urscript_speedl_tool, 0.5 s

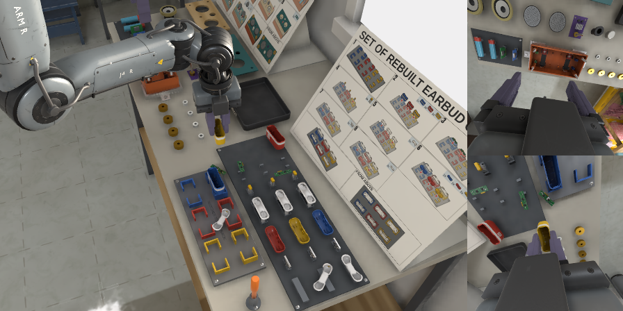R -37 712 710, 0 100 0, -97 0 -24, 21. L -242 606 1039, 0 100 0, 36 0 -93, 94. Base. Camera 1552, 0 75 66, 100 0 0

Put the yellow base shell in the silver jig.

speedl(in_tool([0.236, 0.009, -0.006, 0.00, 0.00, -0.12]), a=5) # right
rq_move(211) # right
speedl(in_tool([0.000, 0.000, 0.000, 0.00, 0.00, 0.00]), a=5) # left
rq_move(0) # left
set_base([0.000, 0.000, 0.000])
